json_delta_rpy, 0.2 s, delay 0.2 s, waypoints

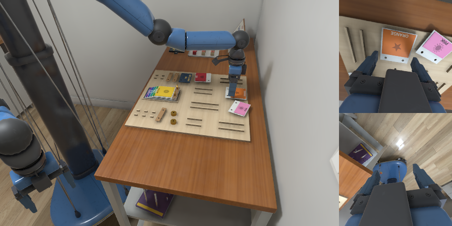R 474 -166 90, 0 0 -100, 0 -100 0, 94. L 462 646 49, 0 0 -100, 57 -82 0, 94. Base. Camera 940 -117 626, -60 48 -64, 66 75 -5

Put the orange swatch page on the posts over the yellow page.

{"right": {"position": {"x": -0.1, "y": -0.2, "z": 0.1}}, "left": {"position": {"x": 0.4, "y": 0.2, "z": -2.0}, "rotation": {"roll": 0.2, "pitch": -0.2, "yaw": 0.0}}, "base": {"forward": -0.3, "left": 0.1, "turn_left": 0.0}}
